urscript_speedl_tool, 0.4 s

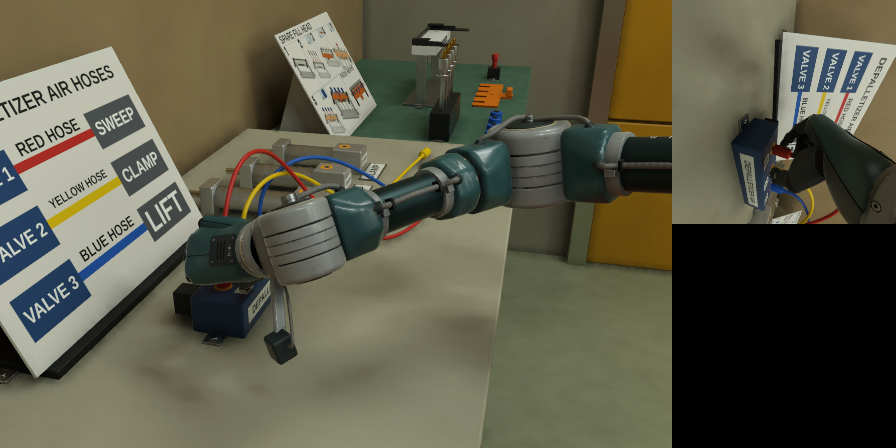R -132 409 763, 4 56 83, -100 -1 6, 19, tips 15 24 125, 17 73 126, 7 43 74, -10 40 66, -21 39 60. Base. Camera 1332, 0 41 91, 100 1 0

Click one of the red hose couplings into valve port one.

speedl(in_tool([0.002, 0.012, 0.000, 0.00, 0.00, 0.00]), a=5)
rq_move(246)
set_thumb([0.000, 0.000, 0.000])
set_index([-0.002, -0.005, -0.002])
set_middle([0.000, 0.000, 0.000])
set_ring([0.000, 0.000, 0.000])
set_little([0.000, 0.000, 0.000])
set_base([0.001, 0.000, 0.002])
